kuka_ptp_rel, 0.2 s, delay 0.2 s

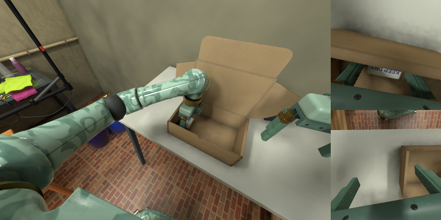R joints 116 55 -84 125 150 -124 115, 408 -219 198, 0 0 -100, 0 100 0, 110. L joints 76 12 -65 85 111 -133 10, 528 44 22, -1 1 -100, 98 -22 -1, 80. Torso joints 241. Base. Camera 183 26 454, 64 23 -74, 33 -94 0

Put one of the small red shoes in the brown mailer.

R: PTP_REL {A1 -0.14, A2 0.00, A3 0.00, A4 -0.03, A5 -0.13, A6 0.04, A7 -0.06}
L: PTP_REL {A1 5.34, A2 0.65, A3 -1.45, A4 1.34, A5 7.30, A6 -2.11, A7 4.15}
